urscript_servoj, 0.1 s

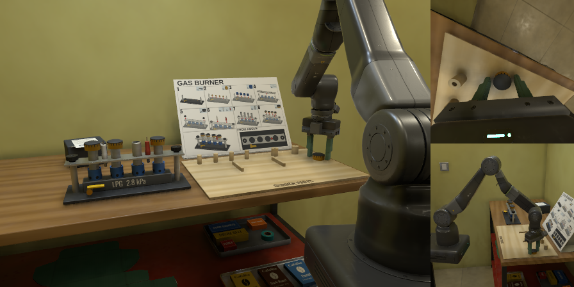R joints 0 50 77 0 52 45, 615 -67 24, 0 1 -100, -71 -70 -1, 52. Torso joints 435. Base. Camera -409 337 325, 97 -6 -24, -6 -100 -1
servoj([0.0048, 0.8791, 1.3507, 0.0069, 0.9079, 0.7834])
rq_move(135)
set_torso([0.435])
set_base([0.000, 0.000, 0.0000])

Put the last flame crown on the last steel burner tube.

servoj([0.0043, 0.8788, 1.3510, 0.0066, 0.9087, 0.7840])
rq_move(228)
set_base([0.000, 0.000, -0.0002])
